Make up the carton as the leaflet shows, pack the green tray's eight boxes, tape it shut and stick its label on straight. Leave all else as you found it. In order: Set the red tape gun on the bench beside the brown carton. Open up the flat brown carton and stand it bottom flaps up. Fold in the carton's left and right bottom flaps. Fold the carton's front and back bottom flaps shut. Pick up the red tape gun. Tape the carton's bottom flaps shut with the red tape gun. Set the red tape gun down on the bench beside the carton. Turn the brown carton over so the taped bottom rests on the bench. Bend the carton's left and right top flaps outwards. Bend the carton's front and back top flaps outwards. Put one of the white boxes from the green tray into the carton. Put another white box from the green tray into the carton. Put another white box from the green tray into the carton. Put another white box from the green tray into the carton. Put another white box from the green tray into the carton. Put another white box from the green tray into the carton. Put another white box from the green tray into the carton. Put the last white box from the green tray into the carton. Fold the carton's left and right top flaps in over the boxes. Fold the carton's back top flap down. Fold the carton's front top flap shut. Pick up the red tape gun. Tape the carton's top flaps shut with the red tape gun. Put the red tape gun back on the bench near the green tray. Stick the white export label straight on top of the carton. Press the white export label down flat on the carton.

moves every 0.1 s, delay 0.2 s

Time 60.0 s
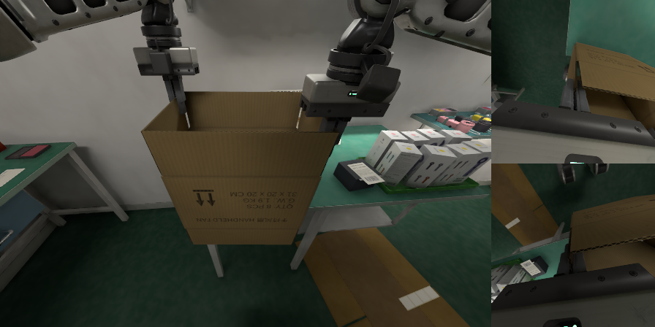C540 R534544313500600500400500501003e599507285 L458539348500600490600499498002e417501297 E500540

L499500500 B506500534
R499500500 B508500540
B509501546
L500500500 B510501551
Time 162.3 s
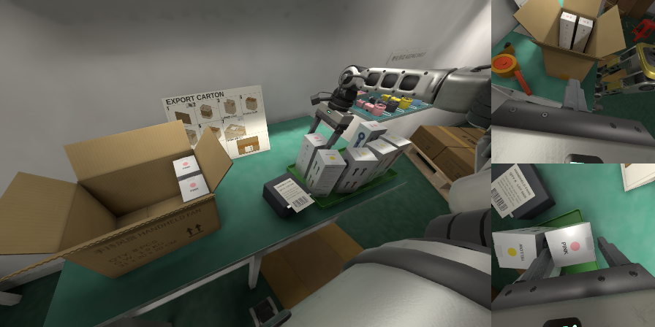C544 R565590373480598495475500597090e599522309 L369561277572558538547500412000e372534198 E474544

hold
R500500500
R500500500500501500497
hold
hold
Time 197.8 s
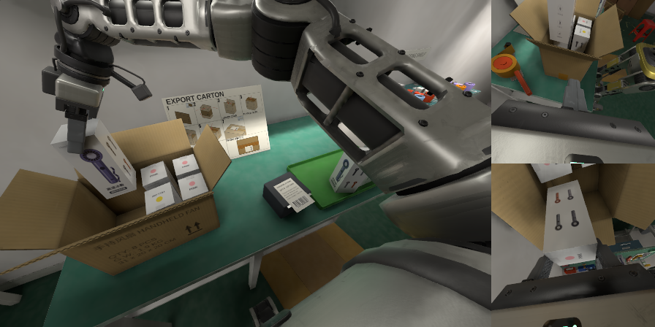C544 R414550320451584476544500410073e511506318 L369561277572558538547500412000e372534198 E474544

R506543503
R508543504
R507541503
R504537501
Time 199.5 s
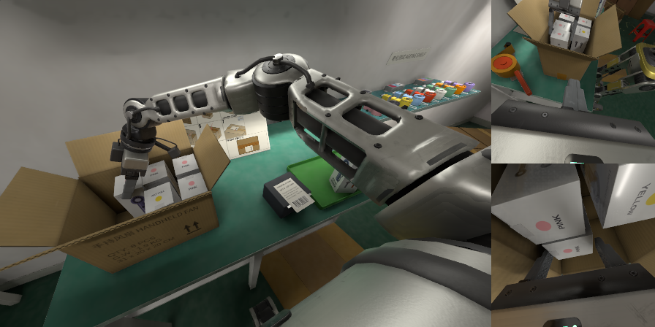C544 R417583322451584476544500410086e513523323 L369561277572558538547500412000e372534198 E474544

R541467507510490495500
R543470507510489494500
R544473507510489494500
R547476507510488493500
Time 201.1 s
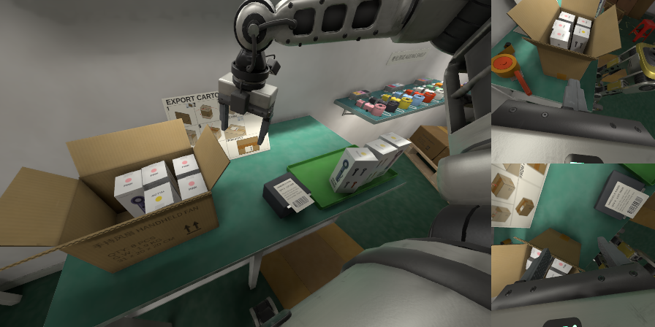C544 R499558339489599511590514459090e573498319 L369561277572558538547500412000e372534198 E474544

R550511512505494495500
R550510511505494495500
R551510510505494496500
R550510510505494496500
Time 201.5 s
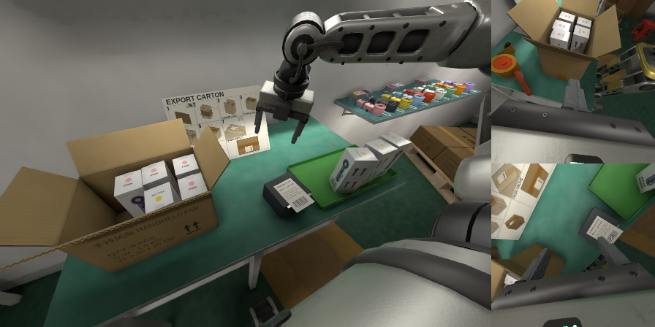C544 R521563345495598519595511471090e590505312 L369561277572558538547500412000e372534198 E474544

R550510509505495496500
R550510508505496496500
R551509508504496497500
R551509507504495497500
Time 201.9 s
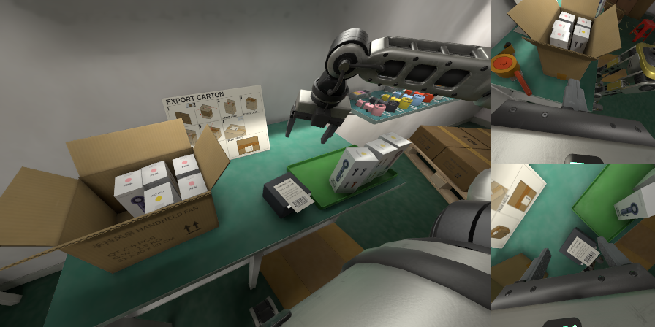C544 R544567349498597526598507480090e606518301 L369561277572558538547500412000e372534198 E474544

R551509506504495497500
R551508505504496497500
R551508504504496497500
R551509503503496497500e505527470
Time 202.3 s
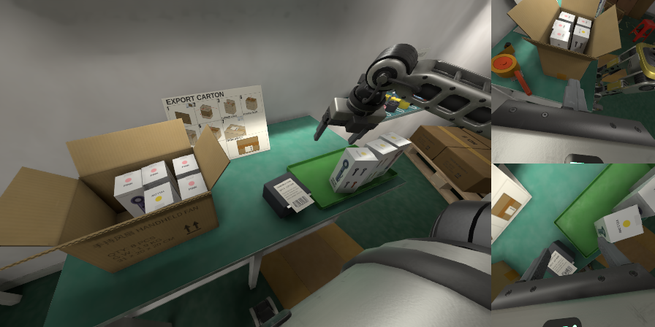C544 R567571351500595532599505487090e615534286 L369561277572558538547500412000e372534198 E474544

R547507503503497497500
R540506502503497497500
R527504501
R515502501501499499500
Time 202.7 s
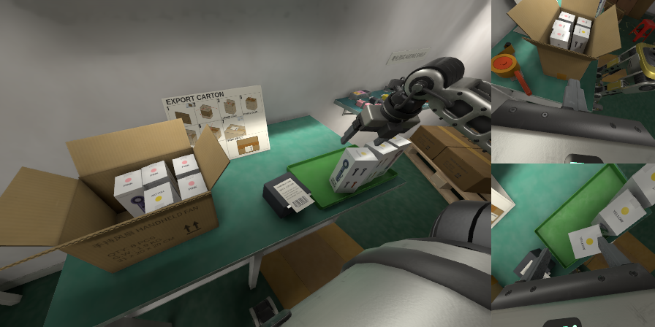C544 R588574352501593536600501493090e617545272 L369561277572558538547500412000e372534198 E474544

R506501501
hold
hold
R500515501500497500500e499505497
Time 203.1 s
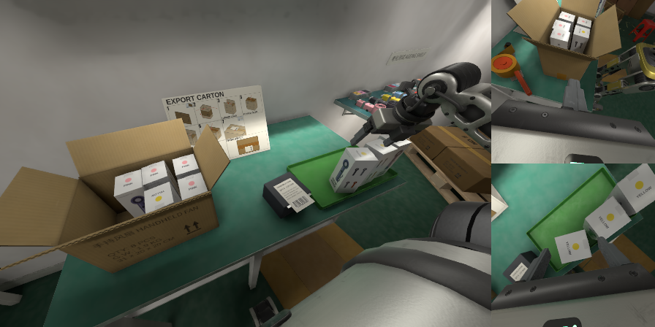C544 R594575353502593538600500495090e618547268 L369561277572558538547500412000e372534198 E474544

R501530502500495500500e499508493
R501533502500496500500e499506494
R501528500
R500519499
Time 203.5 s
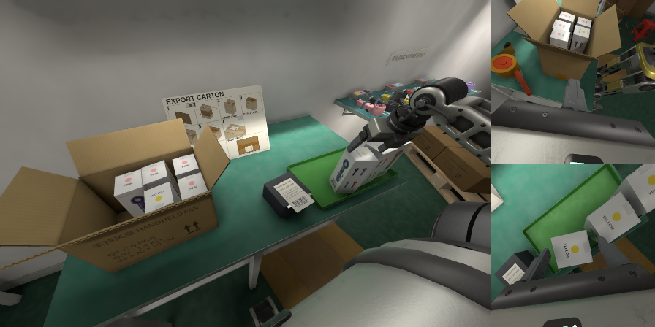C544 R594584353500593537600500499090e617549267 L369561277572558538547500412000e372534198 E474544

R500518499498500501497
R500505501500500501500
R499500500500500501497
hold
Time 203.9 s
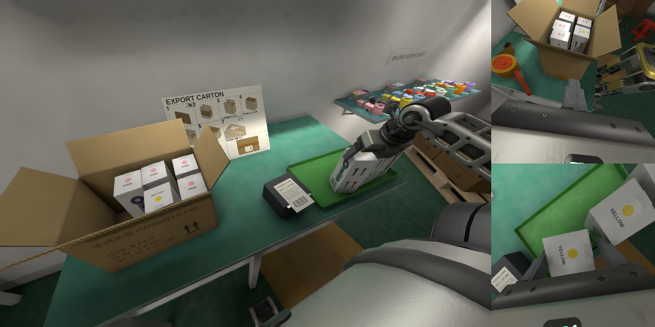C544 R594591353501593537600499500087e617550265 L369561277572558538547500412000e372534198 E474544

R500500500500500500497
R500499500
R500499500500500500497
hold
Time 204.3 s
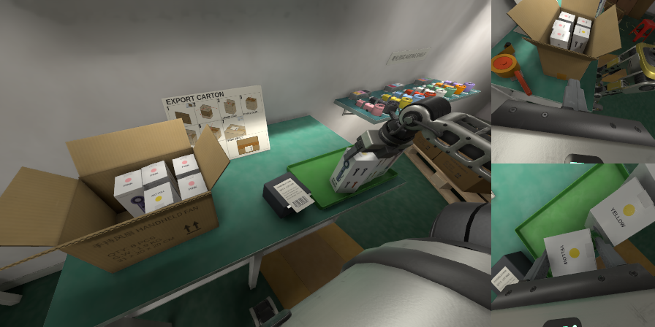C544 R594591353500593537600500500081e617550265 L369561277572558538547500412000e372534198 E474544

R500500500500500500497
hold
R500500500500500500497
hold
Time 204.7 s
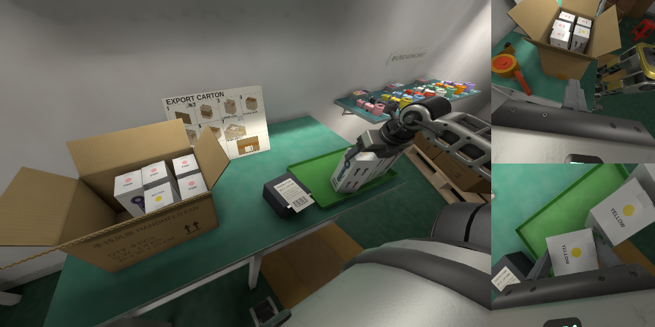C544 R594591353500593537600500500075e617550265 L369561277572558538547500412000e372534198 E474544

hold
hold
R500477500
R500454500e500496509
R499444500e499494515
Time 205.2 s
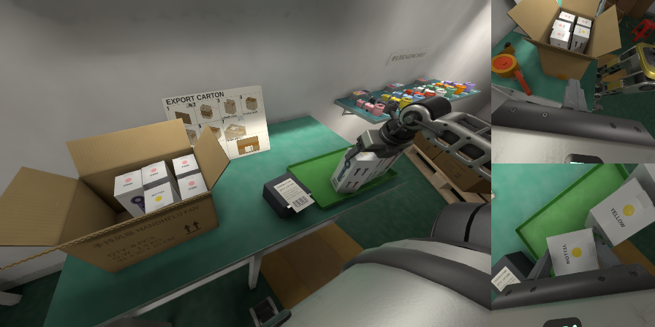C544 R594590353500593537600500500073e617550265 L369561277572558538547500412000e372534198 E474544

R500444500e500490516
R500444501e500486518
R500445501e499483520
R500445500e497481523
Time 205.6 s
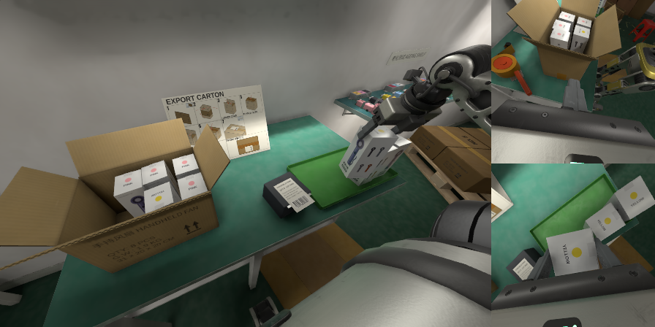C544 R595566353500593537600500500073e617546270 L369561277572558538547500412000e372534198 E474544

R496449501501499500500
R478463509505495503500
R459478517508490505500
R450484517509487506500
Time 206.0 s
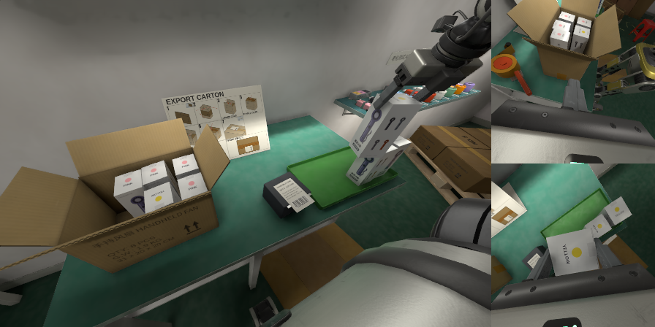C544 R593544354499592538600501502073e616538280 L369561277572558538547500412000e372534198 E474544

R449486514510486506500
R450487509510486506500
R451488505509486506500
R452488502509485506500
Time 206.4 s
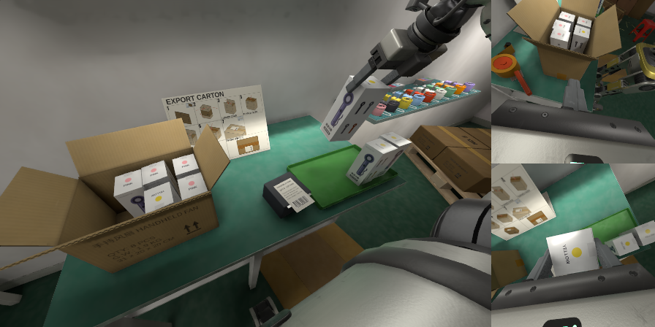C544 R571537361482585549597508522073e615532286 L369561277572558538547500412000e372534198 E474544

R453488499509484506500
R454488495509484506500
R454488491509484505500
R453488488508484504500
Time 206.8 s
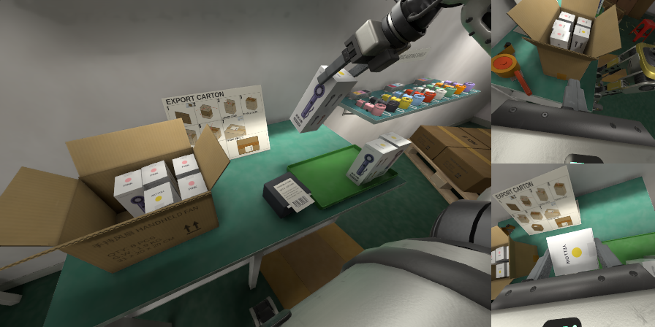C544 R550532362463576553589512545073e614529289 L369561277572558538547500412000e372534198 E474544

R453489486508484504500
R454489483508484504500
R454488480507483503500
R454488478506483502500e490483512
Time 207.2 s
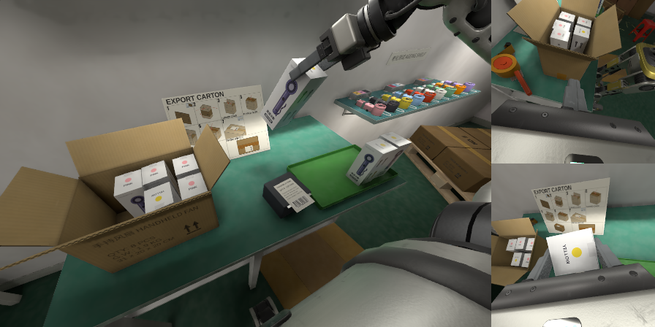C544 R529527356446567551574510566073e612525292 L369561277572558538547500412000e372534198 E474544

R453488476506483502500e489479512
R454488474506483501500
R454489473505483499500
R454490473504484498500
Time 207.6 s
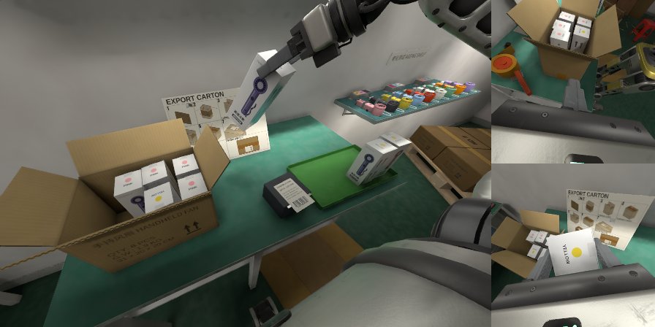C544 R508522346432561540554505584073e608518298 L369561277572558538547500412000e372534198 E474544

R454491473504484498500
R455491472503484497500
R456492472503485496500e467471516
R455494473503485495500e463471515
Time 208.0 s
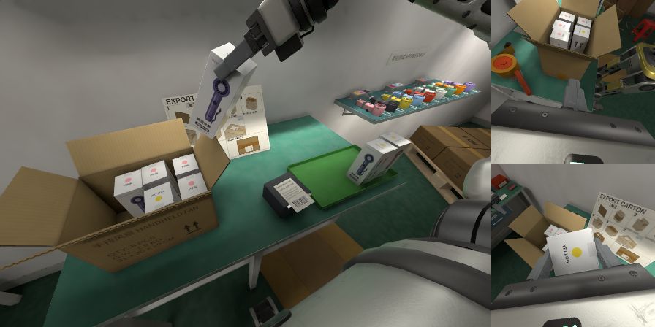C544 R488518334426562526531498595073e598507306 L369561277572558538547500412000e372534198 E474544

R455495473502485494500e458474514
R456498474502485493500
R456500474502486492500
R456503475501486491500
